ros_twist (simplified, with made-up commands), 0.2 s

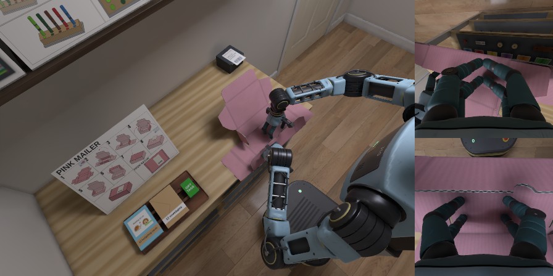R 443 -65 819, -11 1 -99, 6 100 0, 63, tips 18 -40 131, 19 40 131, -19 40 131, -19 -40 131. L 372 56 852, 27 -38 -89, 15 92 -35, 0, tips 19 5 130, 19 -9 131, -19 -8 130, -19 5 129. Base. Camera 254 477 1774, 37 -27 -89, -71 -70 -8

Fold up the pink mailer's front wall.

right_twist: {linear: {x: -0.004, y: -0.001, z: 0.002}, angular: {x: 0.00, y: 0.00, z: 0.00}}
right_gripper: {position: 0.063}
right_thumb: {thumb_x: 0.000, thumb_y: 0.000, thumb_z: 0.000}
right_index: {index_x: 0.000, index_y: 0.000, index_z: 0.000}
right_middle: {middle_x: 0.000, middle_y: 0.000, middle_z: 0.000}
right_ring: {ring_x: 0.000, ring_y: 0.003, ring_z: 0.007}
left_twist: {linear: {x: -0.137, y: 0.008, z: -0.013}, angular: {x: 0.19, y: -0.48, z: 0.10}}
left_gripper: {position: 0.001}
left_thumb: {thumb_x: 0.000, thumb_y: 0.000, thumb_z: 0.000}
left_index: {index_x: 0.000, index_y: 0.000, index_z: 0.000}
left_middle: {middle_x: 0.000, middle_y: 0.000, middle_z: 0.000}
left_ring: {ring_x: 0.000, ring_y: 0.000, ring_z: 0.000}
cmd_vel: {linear: {x: 0.000, y: 0.000}, angular: {z: 0.00}}
